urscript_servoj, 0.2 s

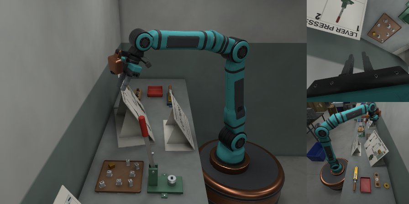R joints -25 4 79 -3 71 -14, 720 292 339, 41 14 -90, -60 79 -15, 25. Base. Camera 599 1356 795, -2 -89 -45, -100 3 -1
servoj([-0.4336, 0.0631, 1.3844, -0.0529, 1.2434, -0.2409])
rq_move(197)
set_base([0.000, 0.000, 0.0000])

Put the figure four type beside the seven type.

servoj([-0.5046, 0.1320, 1.3401, -0.0509, 1.2284, -0.4610])
set_base([0.000, 0.000, 0.0001])
